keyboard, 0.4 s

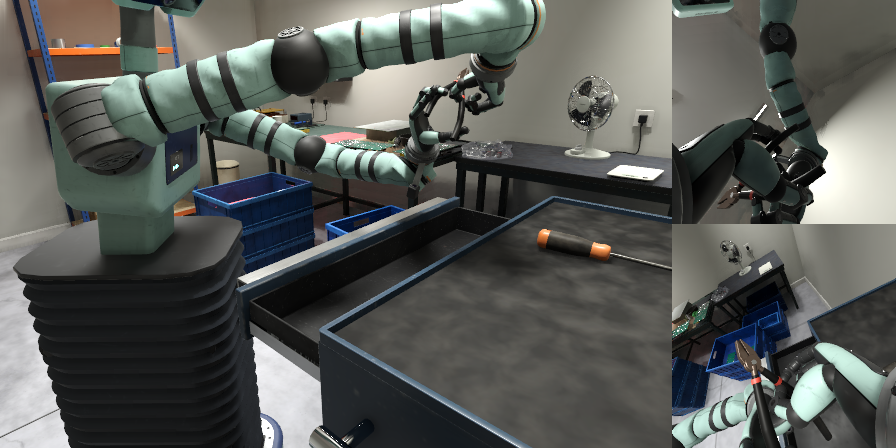R 210 84 793, -54 44 72, 79 55 27, 0, tips 15 30 90, 16 46 91, 5 37 53. L 186 92 748, 55 -35 -76, 60 80 6, 67, tips 13 -2 105, 18 -90 104, 3 -73 105. Camera 1261, -1 35 94, 100 3 0

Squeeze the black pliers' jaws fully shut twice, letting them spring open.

L> d1 f2 x28 thumb 1 -20 0 index -1 19 4 middle 0 8 -1
